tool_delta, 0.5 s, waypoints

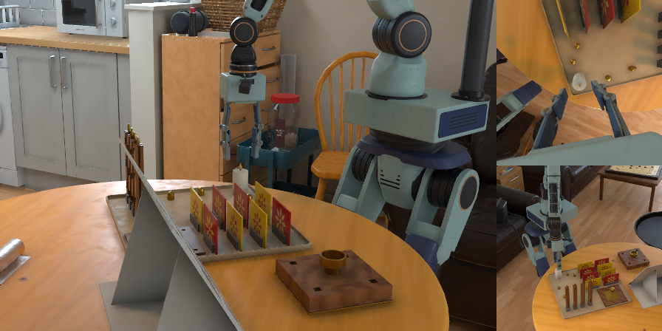R -8 415 1513, -1 100 0, -94 -1 -33, 58. Base. Camera 535, 1 29 96, 100 -2 0

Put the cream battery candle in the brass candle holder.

R501500552500500500500 B500500500
